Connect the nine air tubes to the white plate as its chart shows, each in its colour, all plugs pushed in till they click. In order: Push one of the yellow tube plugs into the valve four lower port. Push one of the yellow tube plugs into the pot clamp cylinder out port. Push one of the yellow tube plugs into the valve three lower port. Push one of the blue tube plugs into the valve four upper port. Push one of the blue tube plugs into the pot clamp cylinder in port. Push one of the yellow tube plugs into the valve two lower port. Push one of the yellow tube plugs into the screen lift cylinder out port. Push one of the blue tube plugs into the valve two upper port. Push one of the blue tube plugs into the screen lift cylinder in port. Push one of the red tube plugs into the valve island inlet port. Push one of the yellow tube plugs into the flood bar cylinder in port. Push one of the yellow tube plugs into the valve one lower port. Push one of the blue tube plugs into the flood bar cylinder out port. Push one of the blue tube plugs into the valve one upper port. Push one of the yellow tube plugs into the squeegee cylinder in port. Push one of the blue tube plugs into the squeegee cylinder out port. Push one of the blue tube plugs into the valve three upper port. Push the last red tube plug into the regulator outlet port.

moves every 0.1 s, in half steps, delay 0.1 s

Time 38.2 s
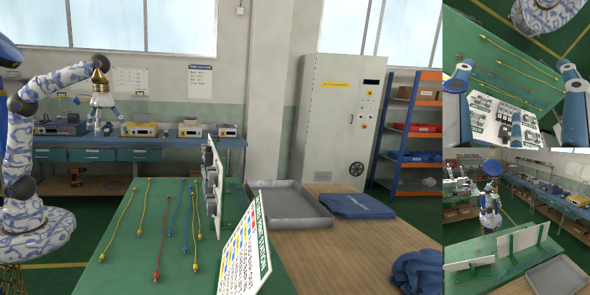C514 R382551518500600500487500599142t500418647i571541647m429541647e312528506

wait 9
R500500500500504500500
R500500498502522500500t500506500i495497500m505497500
R500500498506546499500t500512500i490494500m510494500
R502500498510568499500t500511500i490494500m510494500
R502500496512582501500t500509499i491495499m509495499
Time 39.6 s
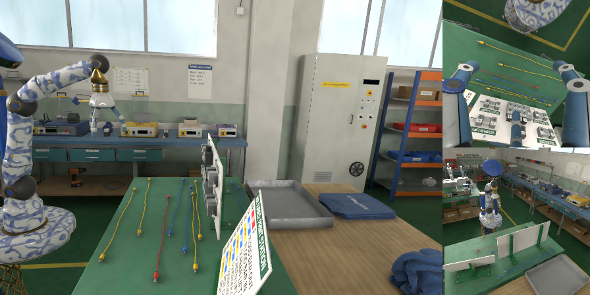C514 R382551517500600503511497599131t500427647i563536647m437537647e311528506

R502498496512586503500t500506500i491495500m509495500
R502498496513588505500t500505500i490495500m510495500
R502500496513588507500t500506500i490494500m510494500
R502500496515584508500t500507500i490494500m510494500
R502500496513574509500t500508500i490494500m510494500
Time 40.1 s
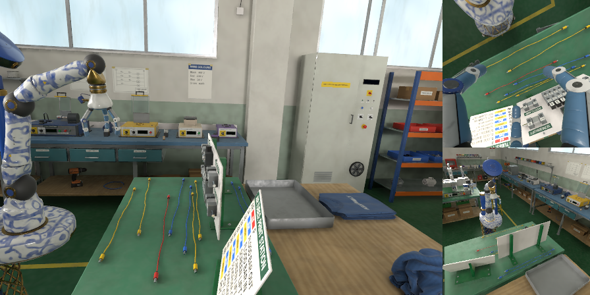C514 R383551517503599513579490560102t500437647i549529647m451529647e309528505

R502500498509558507500t500508500i490494500m510494500
R500500500505532505500t500508500i490494496m510494496
R500500500502512502500t500508500i490494492m510494492
Rt500509500i490494488m510494488
Rt500510497i490494489m510494489
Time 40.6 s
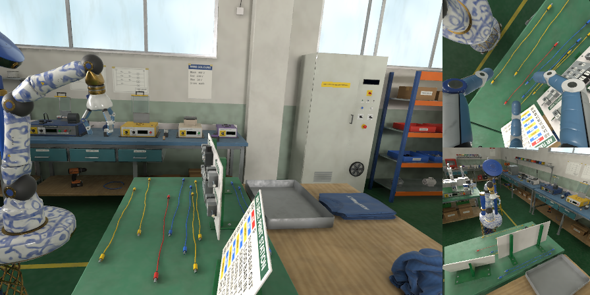C514 R383551517504598518596491528069t500449647i534519642m466519642e308528505

Rt500512492i491495493m509495493
R500504500t500512489i491495497m509495497
R500514500t500512489i495497499m505497499e500516500
R500526498t500510493i495497500m505497500e502530500
R500538500t500508496i496498500m504498500e500540500
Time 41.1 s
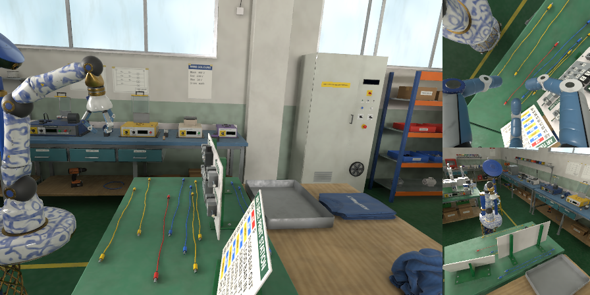C514 R383553517504598518595491528040t500466636i522512633m478512633e308529505

R500546500t500506499e496540500
R500552500t500505500e494542501
R500548500t500505500e496542500
R500542500i499499499m501499499e500542500
R500540500t500504498i496498497m504498497e500542500
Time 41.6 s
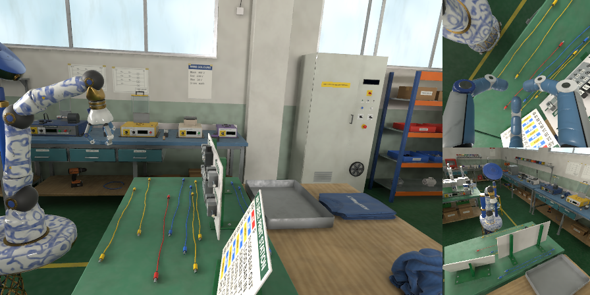C514 R383565516504598518595491528028t500477633i518511633m482511633e307540505

R500540500t500505497i493496496m507496496e500542500
R498542500t500500501i501501501m499501501e500542500
R498540500e500542500
R500540500t500498502e502542500
R502540500e502542500
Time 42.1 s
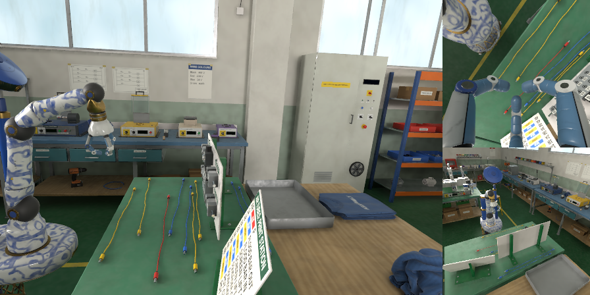C514 R383576517504598518595491528022t500480632i516509632m484509632e307551505

R500540500e502542500
R500542500e500542500
R500542500e500542500
R500542500e500542500
R500540500e500542500
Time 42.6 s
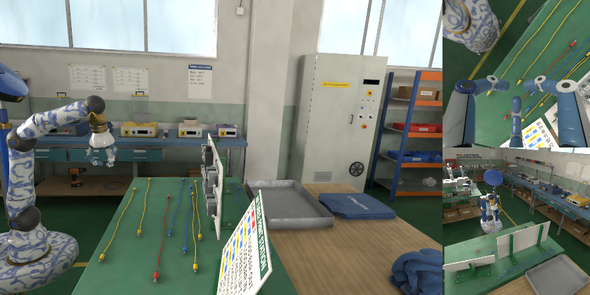C514 R383588517504598518595491528026t500479633i518511633m482511633e307562505

R500538498e502542500
R500530498e506542499
R500522500e506534499
Re504516500
hold
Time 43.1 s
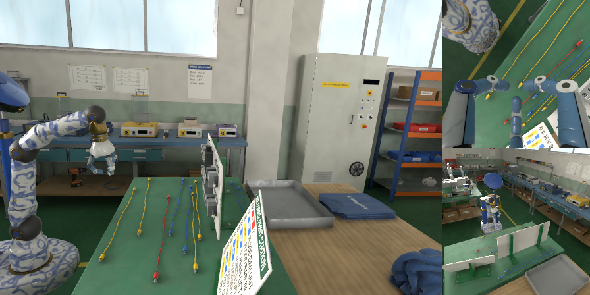C514 R383596517504598518596491528026t500479633i518511633m482511633e308573505

hold
hold
hold
B502500500
B510498500
B522496500
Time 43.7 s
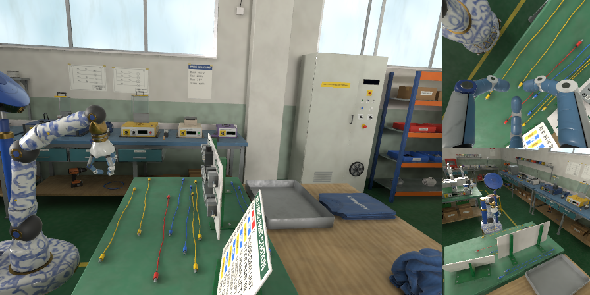C514 R383596517504598518595491528026t500479633i518511633m482511633e309573505

B531495500
B536494501
B537494501
B533494500
B524496500
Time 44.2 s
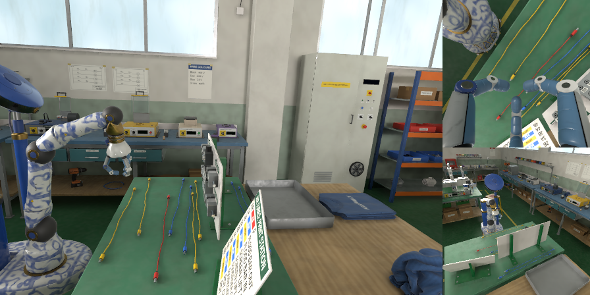C514 R401596516504598518595491529026t500479633i518511633m482511633e325573504

B513498500
hold
hold
hold
R513514523502500500500
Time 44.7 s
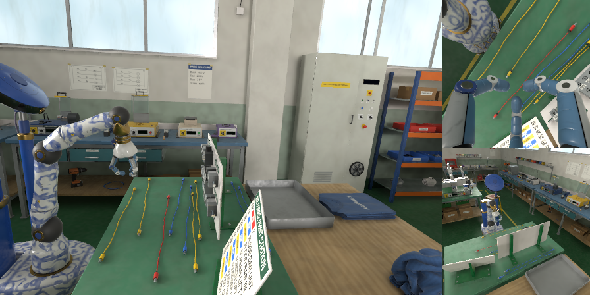C514 R406596516504598518595491529026t500479633i518511633m482511633e331573504

R526528547506500499500
R539544572510500497500
R547552589514500496500
R550558597514500496500
R552558597514500496500
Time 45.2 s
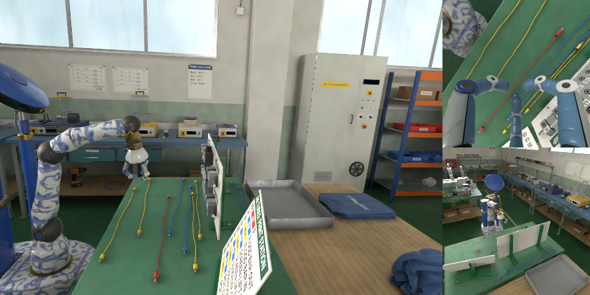C514 R415606533505597525595488528026t500479633i518511633m482511633e335574505

R552558599513500494500
R552558601515500494500
R552558599515500494500
R552558599515500494500
R552558599513500494500
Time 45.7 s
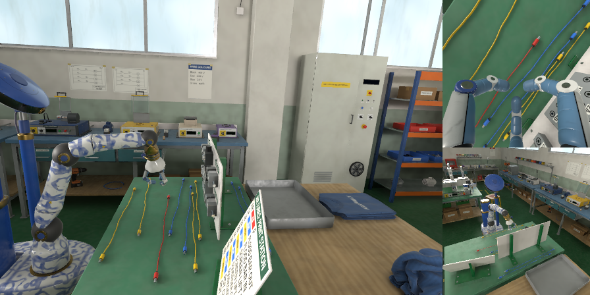C514 R428622559507593536595482526026t500479633i518511633m482511633e347576509

R552560599513500494500
R552560599515500494500
R552558599515500494500
R555556592515500494500
R562556585513500494500
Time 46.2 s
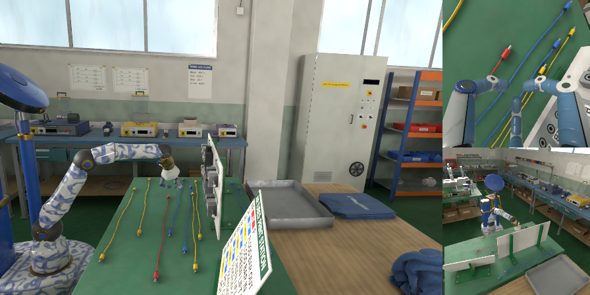C514 R442638586510588547594477524026t500479633i518511633m482511633e363584516

R571554570514500496500
R575550556512500497500
R568538534509502495500
R555528522507502495500
R535516510
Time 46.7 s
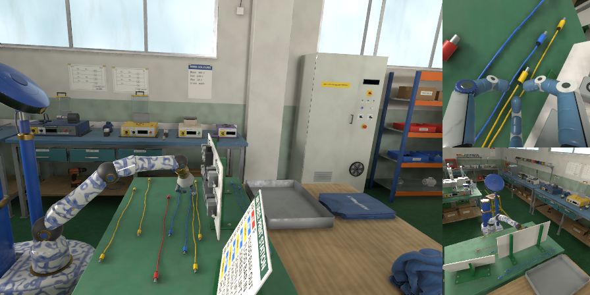C514 R459650601512583554594473521026t500479633i518511633m482511633e380600526

R521510506
hold
R504500500502500500500
hold
hold
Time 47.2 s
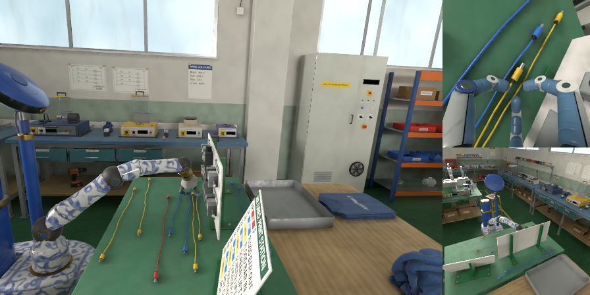C514 R463652602512582556594472521026t500479633i518511633m482511633e384605527

hold
R503514512t500502500i498499500m502499500
R507528523t500503498i497498498m503498498
R507532521t500502500i498499500m502499500
R503526510t500503499i496497498m504497498
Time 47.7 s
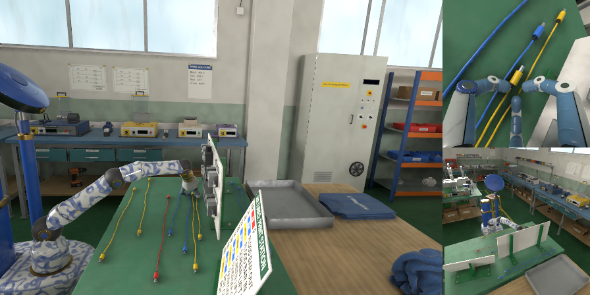C514 R464656605512582556594472521022t500481632i516510632m484510632e386608529

R500514504t500506497i492495495m508495495
R500508502t500501500i499499500m501499500
Rt500498502i502501502m497501502
Rt500495504m494503505
Rm494503504
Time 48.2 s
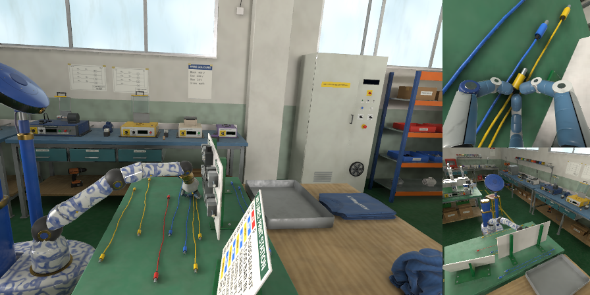C514 R464658606512582556594472521014t500485630i514508631m488507630e386609530

R500508500t500495503m494502504
R500510500t500495503
Rt500494503m494502503
Rt500494504m493502504
hold
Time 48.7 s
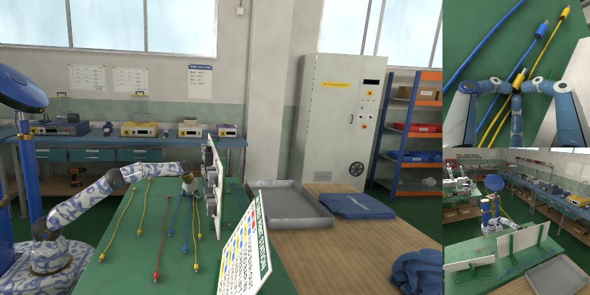C514 R464657606513582556594471521017t500484631i515509632m487509632e386609530

Rt500493504m493502504
Rt500496504i499500501m496501503
Rt500503502i496498500m502498501
Rt500504501m503497500
Rt500504501i495497500m504497500
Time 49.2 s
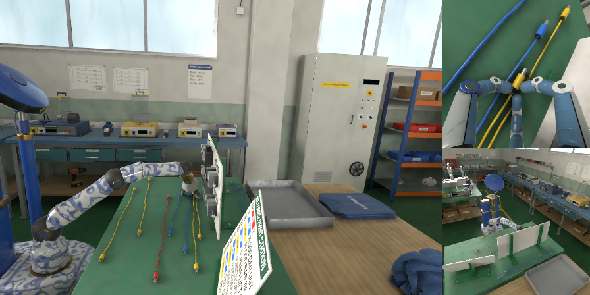C514 R464657606513582556594471521015t500485632i513508633m487509633e386609530

R502512502t500499500i500499500m504496500
Rt500499500i500499500m504496500
Rm504497500
Rm500499499
Rt500503499i495497498m503497497
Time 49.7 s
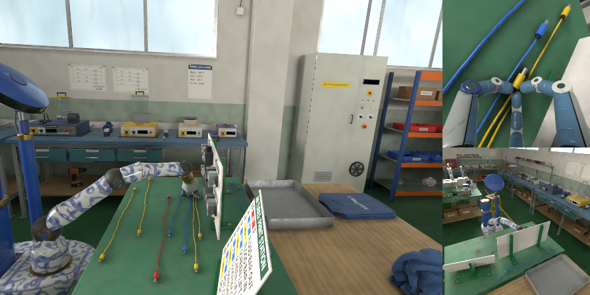C514 R464657606513582556594471520010t500486632i514508633m492506633e386609529

Ri494497497m503497497
hold
hold
R496494496498504500500
R490478487494512503500
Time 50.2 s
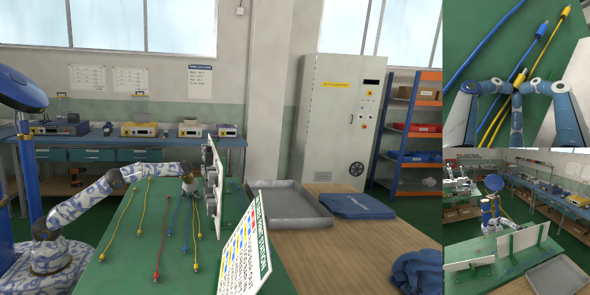C514 R464657605513582556594472520009t500486632i512507631m492506632e386609529

R484462468490530503500t500503499m504497497
R482460452489548505500
R483458442488556503500
R485460439488560503500i499499500
R487462437490560501500
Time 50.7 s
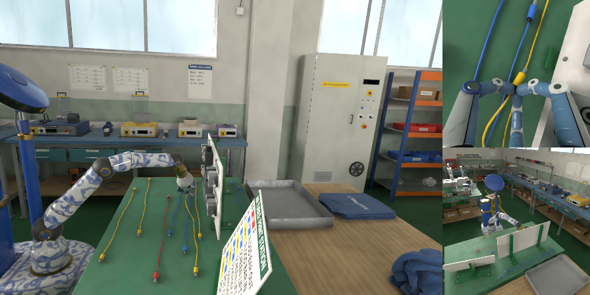C514 R461649594528587542596475488004t500488632i508505630m494505631e375596528

R489464437492560497500m502496498
R494466434495562493500
R500470434497562490500
R510476430501560488500
R516482430502558486500
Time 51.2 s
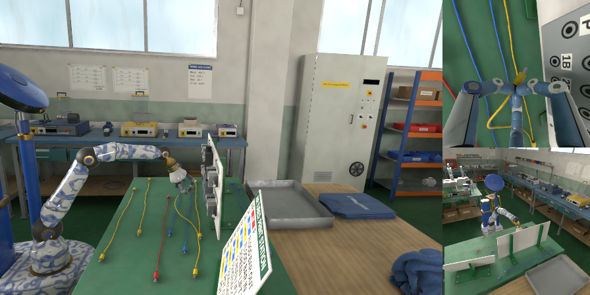C514 R460641578546586519577471444004t500488632i508504630m494505632e359585528

R522486427504554483500
R526488431506550481500m502497498
R525492441506542483500
R517494458505530487500
R511496475501518492500
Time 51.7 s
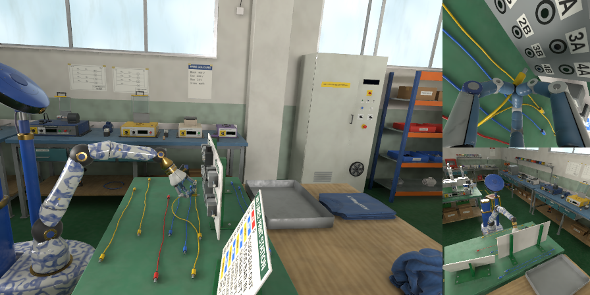C514 R467637558563578497536467413004t500488632i508504630m494505632e352582528

R506498485499510494500
R503500494t500502499i500501501m501497499
R502500498500502498500
hold
R500500500
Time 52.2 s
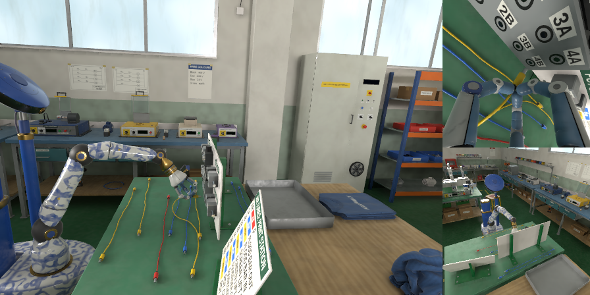C514 R468636555566575493529466410004t500488632i508505631m494505632e352582529

hold
hold
R506498501501496494500
R511496505503494488500
R512496503503494488500
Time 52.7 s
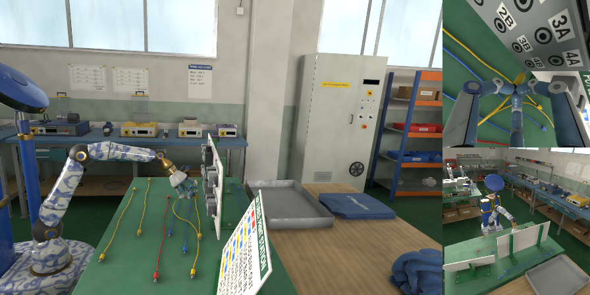C514 R469636556568573494529466411004t500488632i508505631m494505632e351582529

R512500501501496492500
R514504496
R514506496
R512504499
R510498501
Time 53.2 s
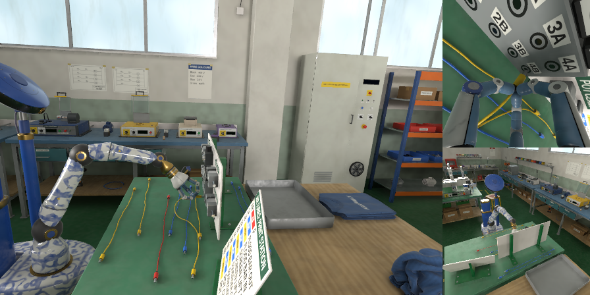C514 R472637556571570496530465411004t500488632i508505631m493505633e352582529

R508498503
R506500501
hold
Rt500503499m505497497
Ri500499500
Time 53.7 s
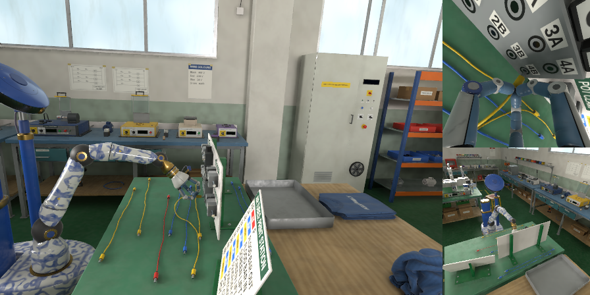C514 R473636556572570496530465411004t500488632i507504630m492505633e352583529

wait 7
R496502498
R488502497
R484500498i500501500m504497497
R484498498t500502499
R488500497
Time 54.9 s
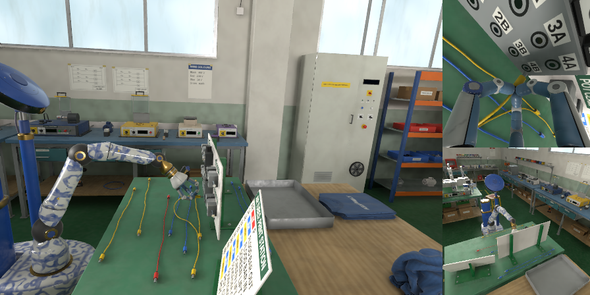C514 R471636556572570496530465411003t500488632i507504630m493505633e351581528

R492500499
hold
hold
hold
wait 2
R504496504500492498500
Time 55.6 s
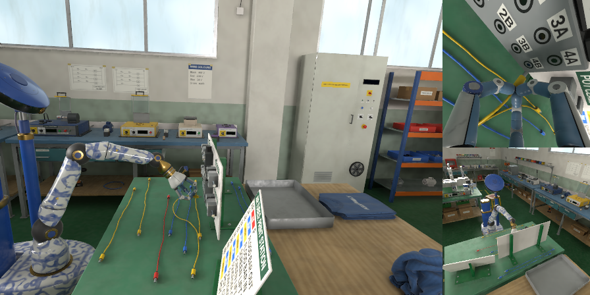C514 R469637555572570496530465411004t500488632i507504630m493505633e349581528

R511494507500484496500
R515496504500486496500
R514502500502492498500
R512504499502496500500
R512504497
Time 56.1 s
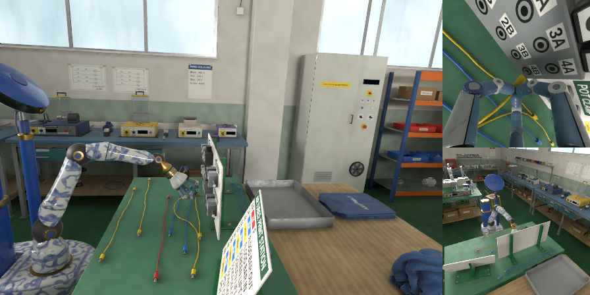C514 R472636556573568503536464414004t500488632i507504630m493505633e350581526

R510502501
R510500501
hold
hold
hold
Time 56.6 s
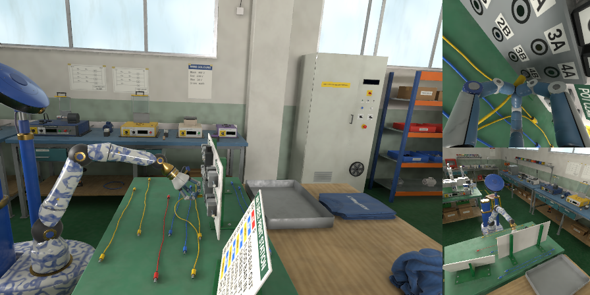C514 R474636556573568504537465414004t500488632i507504630m493505633e352582526

Ri500500501
Rt500503499m505497497
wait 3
R512500501
R520502502
R523504503
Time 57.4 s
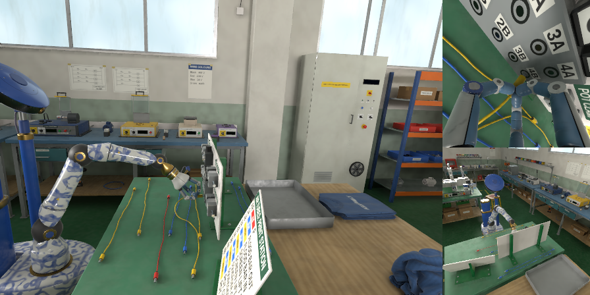C514 R474636556573568504537465414003t500489632i507504630m493505633e353582526

R524502501
R524504501
hold
hold
hold
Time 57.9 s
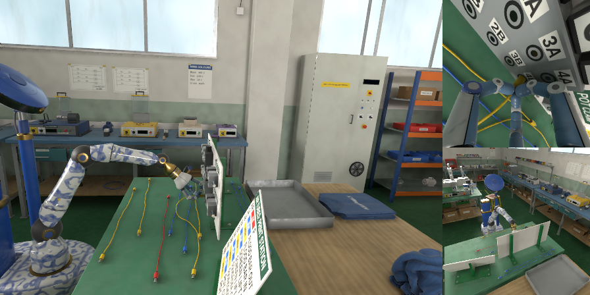C514 R476636557573569504537465414004t500488631i506504629m491505633e355583527

hold
R510504499t500502499i502501501m504498497
R502502498t500498500i506503502m499501498
R498502498t500493501i510506503m493504500
R494502499t500491501i511506503m490506500
R492502499
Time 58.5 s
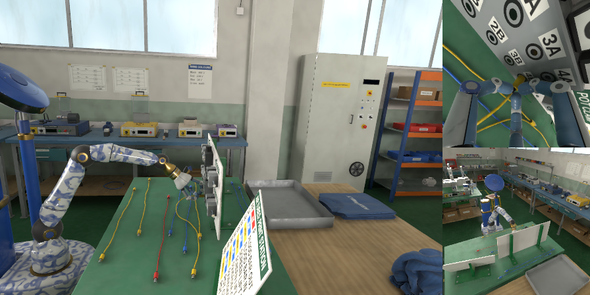C514 R476636557573568504537465414013t500484632i512507631m489507632e354583527

R494500499
Rt500499500
hold
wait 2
R479478496500504502500
R460458488503512508500
